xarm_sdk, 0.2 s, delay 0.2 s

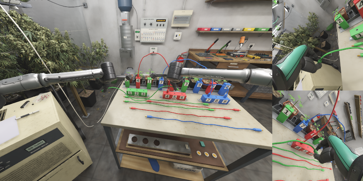R 620 -248 136, 11 -35 -93, 91 -34 23, 1, tips 15 36 124, 16 59 125, 7 45 63, -10 43 56, -22 42 51. L 607 194 133, 9 34 -94, -93 -31 -20, 2, tips 15 -35 124, 16 -58 126, 7 -46 63, -10 -43 56, -22 -42 51. Base. Head 0 28. Camera 148 0 451, 81 0 -58, 0 -100 0
right.set_servo_cartesian([620.0, -248.3, 135.5, 166.0, 16.1, 65.3])
right.set_gripper_position(12)
right.move_thumb(14.8, 35.9, 123.8)
right.move_index(16.4, 59.5, 125.4)
right.move_middle(6.7, 45.1, 62.6)
right.move_ring(-10.1, 43.2, 55.6)
right.move_little(-21.6, 41.7, 50.8)
left.set_servo_cartesian([607.1, 194.1, 133.4, -167.8, 16.5, -67.8])
left.set_gripper_position(19)
left.move_thumb(14.9, -34.6, 124.0)
left.move_index(15.7, -57.8, 126.0)
left.move_middle(6.9, -45.6, 62.7)
left.move_ring(-10.1, -43.3, 55.6)
left.move_little(-22.1, -42.1, 51.0)
base.move(0.0, 0.0, 0.0)
head.move(-0.1, 28.2)

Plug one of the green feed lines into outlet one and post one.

right.set_servo_cartesian([672.2, -208.8, 162.7, 164.0, -5.1, 54.0])
right.set_gripper_position(0)
right.move_thumb(17.3, 49.4, 119.1)
right.move_index(18.4, 45.0, 119.9)
right.move_middle(6.6, 44.8, 63.0)
right.move_ring(-10.4, 42.8, 55.7)
right.move_little(-21.0, 41.2, 51.5)
left.set_servo_cartesian([640.2, 179.3, 157.8, -166.4, -4.1, -57.4])
left.set_gripper_position(0)
left.move_thumb(17.3, -49.0, 119.1)
left.move_index(17.8, -43.4, 120.8)
left.move_middle(6.8, -45.6, 62.6)
left.move_ring(-10.3, -42.7, 55.8)
left.move_little(-21.5, -41.7, 51.1)
base.move(0.0, 0.1, 0.0)
